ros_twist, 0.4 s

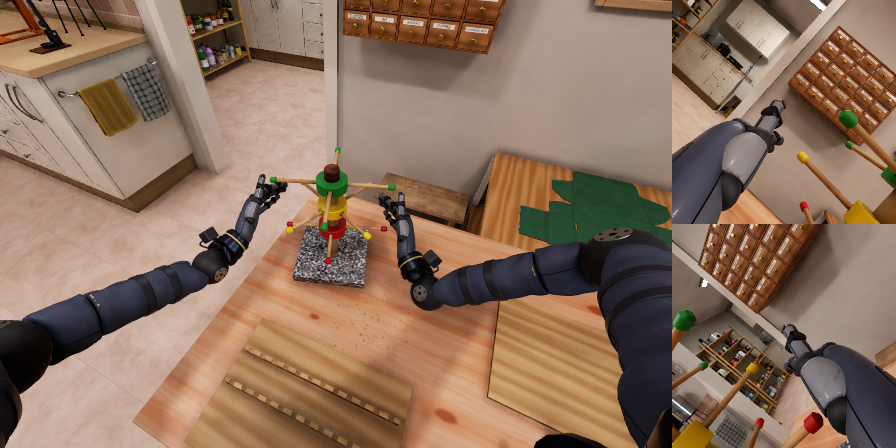R 610 -185 141, 67 73 8, 72 -68 15, 0, tips 56 103 76, 21 105 125, 4 107 125, -13 107 122, -32 101 104. L 654 14 168, 17 -99 0, -95 -16 -26, 0, tips 56 -104 75, 21 -106 124, 4 -106 126, -12 -107 122, -32 -102 104. Base. Head -10 47. Camera 129 -13 642, 67 -12 -73, -17 -99 0

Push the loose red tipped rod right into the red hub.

right_twist: {linear: {x: 0.005, y: 0.021, z: 0.000}, angular: {x: 0.00, y: 0.00, z: 0.00}}
right_gripper: {position: 0.000}
right_thumb: {thumb_x: 0.000, thumb_y: 0.000, thumb_z: 0.000}
right_index: {index_x: 0.000, index_y: 0.000, index_z: 0.000}
right_middle: {middle_x: 0.000, middle_y: 0.000, middle_z: 0.000}
right_ring: {ring_x: 0.000, ring_y: 0.000, ring_z: 0.000}
right_little: {little_x: 0.000, little_y: 0.000, little_z: 0.000}
left_twist: {linear: {x: -0.011, y: -0.091, z: -0.065}, angular: {x: -0.22, y: 0.17, z: 0.10}}
left_gripper: {position: 0.000}
left_thumb: {thumb_x: 0.000, thumb_y: 0.000, thumb_z: 0.000}
left_index: {index_x: 0.000, index_y: 0.000, index_z: 0.000}
left_middle: {middle_x: 0.000, middle_y: 0.000, middle_z: 0.000}
left_ring: {ring_x: 0.000, ring_y: 0.000, ring_z: 0.000}
left_little: {little_x: 0.000, little_y: 0.000, little_z: 0.000}
cmd_vel: {linear: {x: 0.000, y: 0.000}, angular: {z: 0.000}}
head: {pan: 0.00, tilt: 0.00}
